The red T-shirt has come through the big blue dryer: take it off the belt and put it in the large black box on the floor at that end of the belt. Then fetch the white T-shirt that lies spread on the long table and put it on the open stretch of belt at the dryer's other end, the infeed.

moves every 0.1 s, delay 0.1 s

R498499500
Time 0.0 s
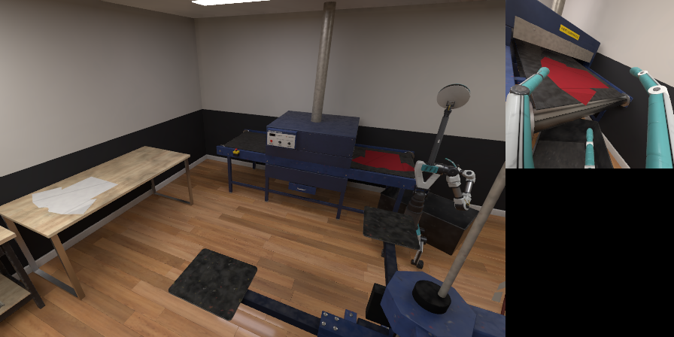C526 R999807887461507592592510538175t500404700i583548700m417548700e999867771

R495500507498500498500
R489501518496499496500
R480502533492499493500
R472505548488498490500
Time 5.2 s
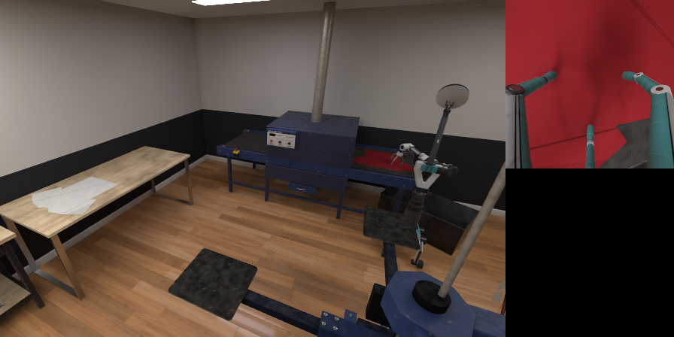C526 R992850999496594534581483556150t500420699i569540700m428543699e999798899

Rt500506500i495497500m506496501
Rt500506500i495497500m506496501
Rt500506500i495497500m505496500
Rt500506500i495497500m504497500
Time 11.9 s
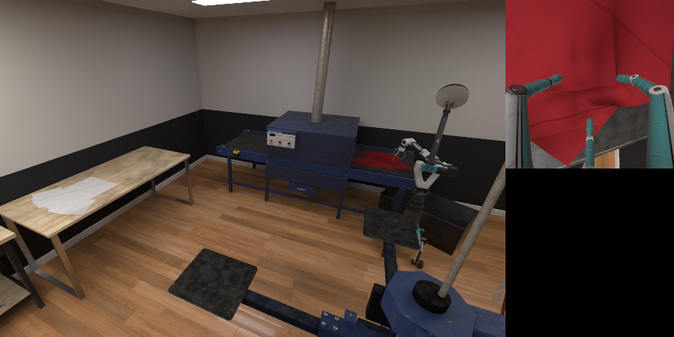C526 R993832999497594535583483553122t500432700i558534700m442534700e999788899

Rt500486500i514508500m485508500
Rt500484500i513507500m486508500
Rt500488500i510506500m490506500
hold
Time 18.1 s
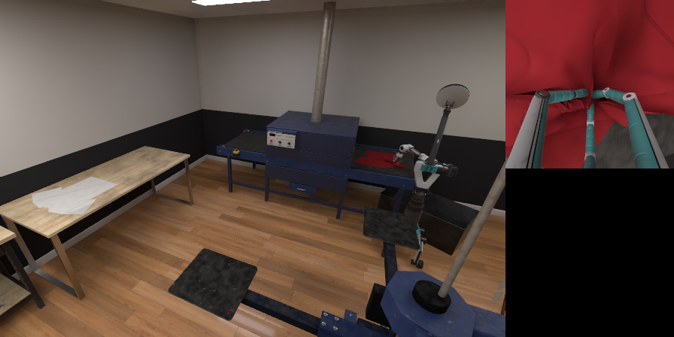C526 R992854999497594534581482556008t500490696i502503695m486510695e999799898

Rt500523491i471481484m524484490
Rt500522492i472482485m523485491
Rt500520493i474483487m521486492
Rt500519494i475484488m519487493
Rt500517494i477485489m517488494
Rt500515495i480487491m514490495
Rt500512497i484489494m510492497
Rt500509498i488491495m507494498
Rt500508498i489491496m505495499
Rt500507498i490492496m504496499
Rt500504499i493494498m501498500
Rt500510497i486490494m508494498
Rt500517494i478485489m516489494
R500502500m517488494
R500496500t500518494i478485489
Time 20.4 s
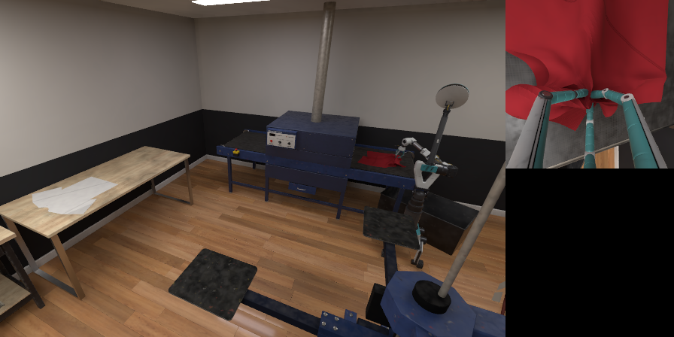C526 R994827999498593536583482552007t500491698i502504698m486509697e999786899

R519433470501503500500
R521436466501503500500
R522437464501503500500
R523438463501503500500
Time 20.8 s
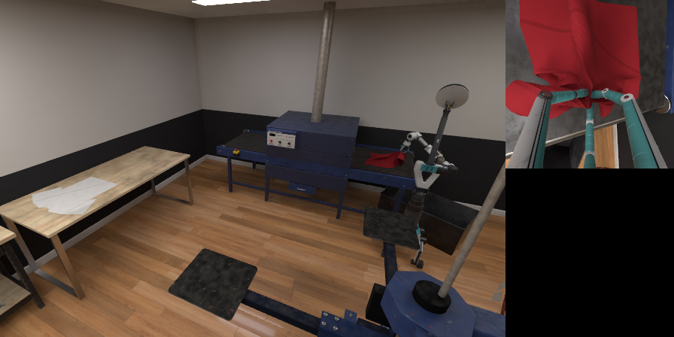C526 R999806994499593537585481549007t500491698i502504698m485509697e999779897

R523438462500503500500e529465485
R523438462500503500500e532454480
R523438462500503500500e531445476
R523438462500503500500e530444471
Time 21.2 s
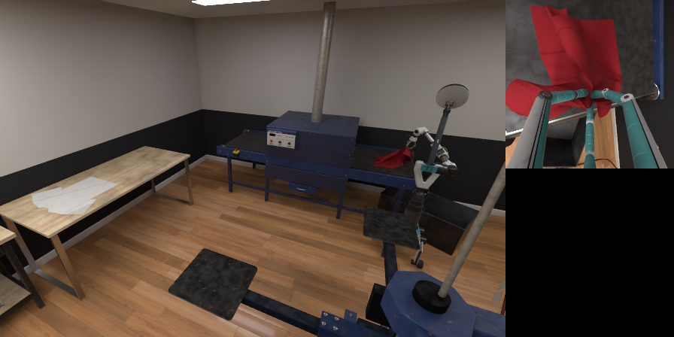C526 R999786982500592539586480546007t500491698i502504698m486509697e999769893

R523438463501503501500e527442469
R522438463501503501500e523442465
R522438463e519443462
R522438463500503500500e513448463
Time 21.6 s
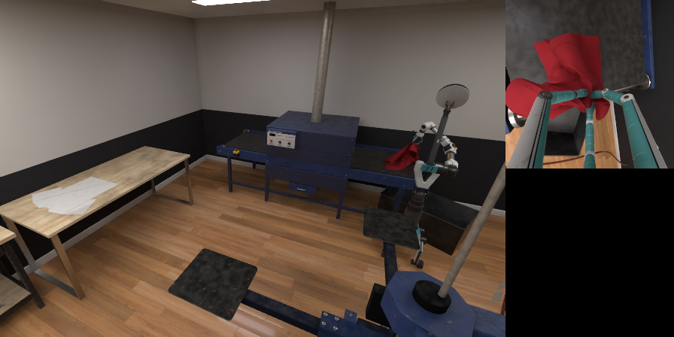C526 R999767971501592540588480543007t500491698i501504698m485509697e999750883

R520444466500503500500e509454465
R517452471e506465471
R511466480
R505481489500501500500
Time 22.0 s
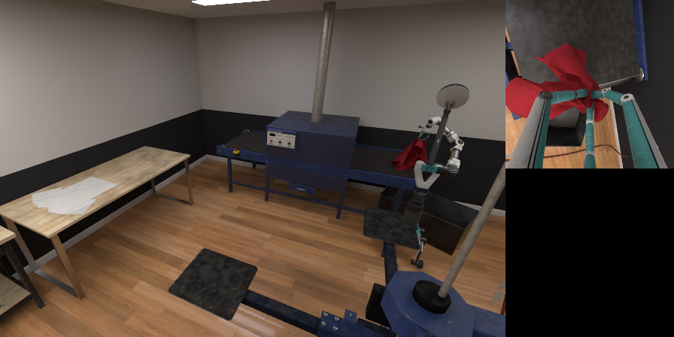C526 R999749960502592540589480540007t500491698i501504698m485509697e999734871

R501492496
hold
hold
hold
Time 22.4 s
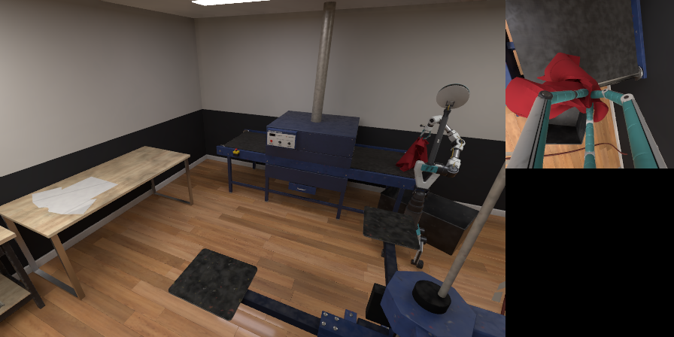C526 R999746959502592540590480540007t500491698i501504698m485509697e999731869

hold
hold
R497498500
hold
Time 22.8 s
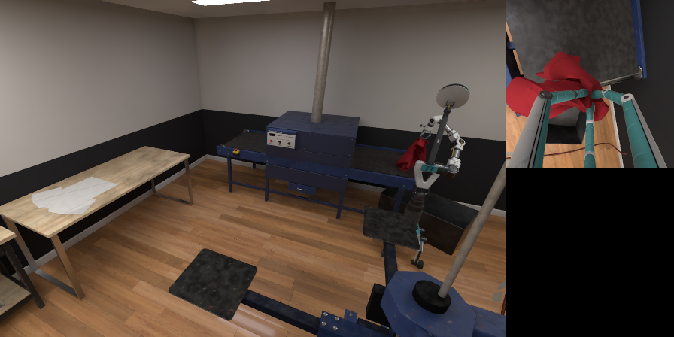C526 R999746958502592540590480540007t500491698i501504698m485509697e999731869

hold
R498499499
R498499499501500500500
hold
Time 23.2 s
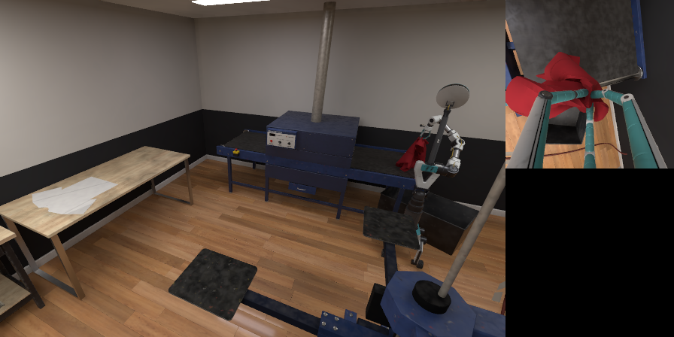C526 R999746959502592540590480540007t500491698i501504698m485509697e999731869

hold
hold
hold
hold
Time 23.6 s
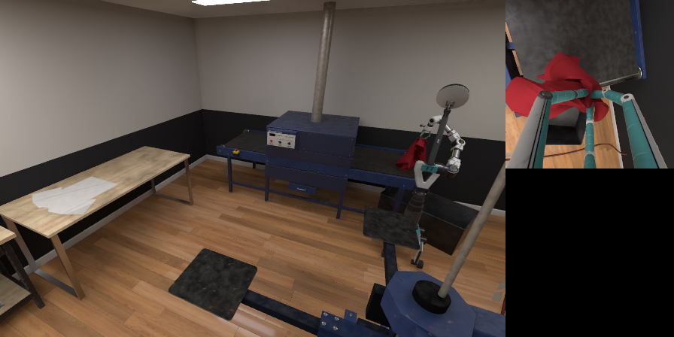C526 R999746959502591541590480540007t500491698i501504698m485509697e999731869

hold
hold
hold
hold
